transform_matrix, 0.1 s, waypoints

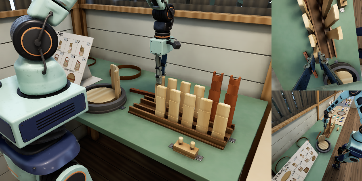R 509 -116 150, -1 0 -100, -100 -1 1, 14. Base. Camera -274 -572 545, 71 54 -45, 60 -80 -1
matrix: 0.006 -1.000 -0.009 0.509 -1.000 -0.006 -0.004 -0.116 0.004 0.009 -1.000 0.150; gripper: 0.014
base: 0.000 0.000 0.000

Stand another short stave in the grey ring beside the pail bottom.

matrix: 0.006 -1.000 -0.009 0.509 -1.000 -0.006 -0.004 -0.116 0.004 0.009 -1.000 0.167; gripper: 0.000
